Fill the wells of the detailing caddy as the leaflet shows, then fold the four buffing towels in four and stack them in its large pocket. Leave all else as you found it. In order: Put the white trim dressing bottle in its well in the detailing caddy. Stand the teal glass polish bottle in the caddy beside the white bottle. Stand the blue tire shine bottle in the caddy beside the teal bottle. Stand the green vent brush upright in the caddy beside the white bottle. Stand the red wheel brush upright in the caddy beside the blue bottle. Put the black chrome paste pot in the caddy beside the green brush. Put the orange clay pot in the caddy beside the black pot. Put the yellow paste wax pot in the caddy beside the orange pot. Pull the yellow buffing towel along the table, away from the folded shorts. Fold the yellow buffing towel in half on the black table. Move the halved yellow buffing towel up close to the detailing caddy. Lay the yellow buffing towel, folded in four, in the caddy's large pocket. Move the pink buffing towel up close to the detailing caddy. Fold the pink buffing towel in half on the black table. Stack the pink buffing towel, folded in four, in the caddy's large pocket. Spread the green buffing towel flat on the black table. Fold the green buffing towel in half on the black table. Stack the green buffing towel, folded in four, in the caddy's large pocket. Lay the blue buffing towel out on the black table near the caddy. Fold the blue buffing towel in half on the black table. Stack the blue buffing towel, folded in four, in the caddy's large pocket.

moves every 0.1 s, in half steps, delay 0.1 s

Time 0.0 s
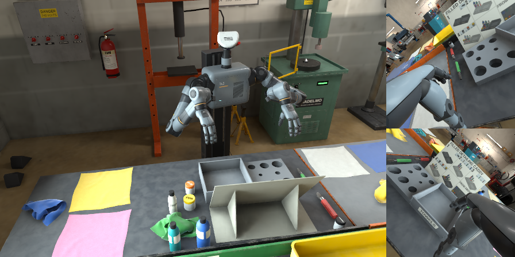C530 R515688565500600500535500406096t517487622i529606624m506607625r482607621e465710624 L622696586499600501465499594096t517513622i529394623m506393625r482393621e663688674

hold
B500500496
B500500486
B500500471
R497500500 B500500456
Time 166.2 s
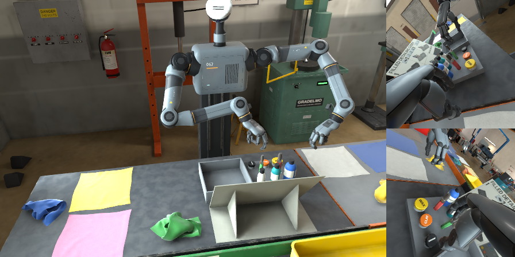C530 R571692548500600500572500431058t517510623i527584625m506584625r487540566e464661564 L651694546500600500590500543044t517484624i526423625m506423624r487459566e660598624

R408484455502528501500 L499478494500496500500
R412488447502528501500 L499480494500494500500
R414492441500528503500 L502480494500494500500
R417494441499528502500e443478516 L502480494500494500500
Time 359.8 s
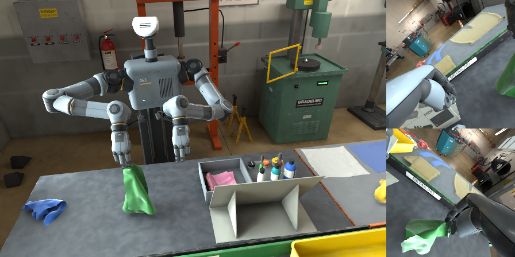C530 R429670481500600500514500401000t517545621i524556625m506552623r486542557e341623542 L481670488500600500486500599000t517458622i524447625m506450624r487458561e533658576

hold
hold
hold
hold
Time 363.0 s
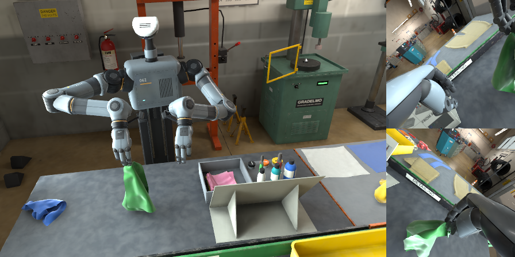C530 R430666481500600500514500401000t517545621i524556625m506552623r486542557e341623541 L483672491497600496501504600022t516473624i525434626m506434625r487460565e537661581

R510472503 L516516518491530505500
R510472500e508486493 L516516518491530505500t500502500
R510474500 L518516517491528505500t501500500
R509474502 L518516517491528505500
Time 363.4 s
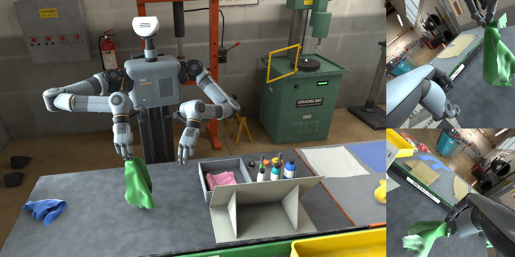C530 R433660482500600500514500401000t517545621i524556625m506552623r486542557e343621539 L487675495492599489523512597041t516483624i526424625m506425625r487460567e544664591

R510474503 L516516518491530505500t500499500i500501500
R510472503 L516516518491530505500
R509472502 L518518517492530507500
R510472500 L518516517493530505500
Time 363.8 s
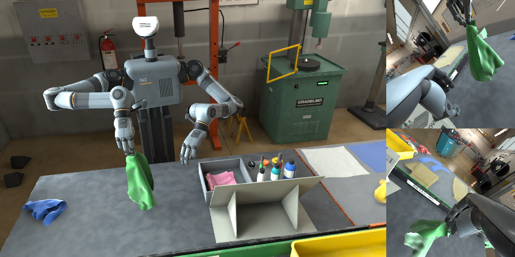C530 R435654482500600500514500401000t517545621i524556625m506552623r486542557e345619538 L490679498485598485543520588040t517482624i526425625m506425625r487460567e549665601

R510474500 L518516517492528504500
R509474502 L518516517491528505500
R509472502 L518518517492530507500
R510472503 L518516517492530507500
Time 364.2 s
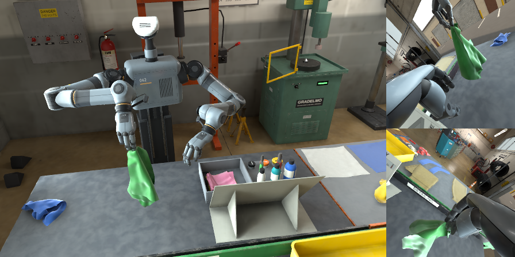C530 R437648482500600500514500401000t517545621i524556625m506552623r486542557e347618536 L494682502477596482560528575040t516482624i526425625m506425625r487460567e553663607

R510474503 L518516517491530505500
R509474502 L518516517492530504500
R510472500 L518516517492530504500
R510472500 L518516517491530505500
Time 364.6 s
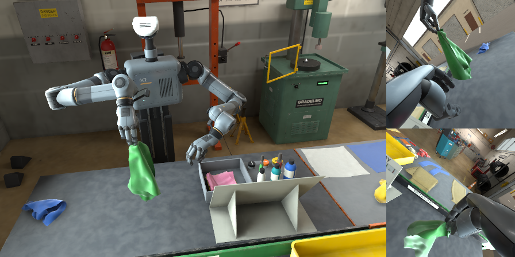C530 R439642483500600500514500401000t517545621i524556625m506552623r486542557e350617534 L497686505470594482574535557040t516482624i526425625m506425625r487460567e555662610

R510474503 L516516515492528507500
R509476502 L514514514493526505500
R506482502 L510510510495520503500
R504488501 L508506506496512502500
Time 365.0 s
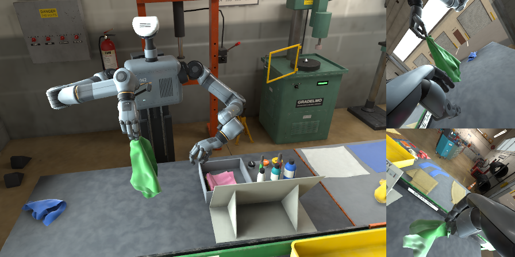C530 R441637483500600500514500401000t517545621i524556625m506552623r486542557e352615532 L500689508462591483582542539040t516482624i526425625m506425625r487460567e554664611

hold
L500500503500502500500
L500500500
hold
